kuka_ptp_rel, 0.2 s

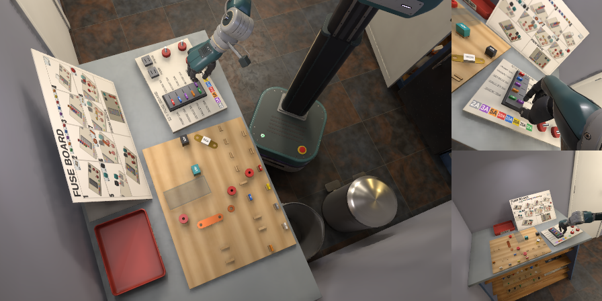R joints -42 42 17 128 6 -69 69, 311 -408 73, 4 -3 -100, 69 -72 5, 6, tips 15 32 124, 16 62 125, 6 44 74, -10 40 66, -21 39 59. Torso joints 872. Base. Camera 839 -220 1045, -32 -3 -95, -33 94 8

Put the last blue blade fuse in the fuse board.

PTP_REL {A1 -0.22, A2 0.16, A3 0.50, A4 0.56, A5 0.41, A6 -0.45, A7 -0.11}
GRIP(5.5)
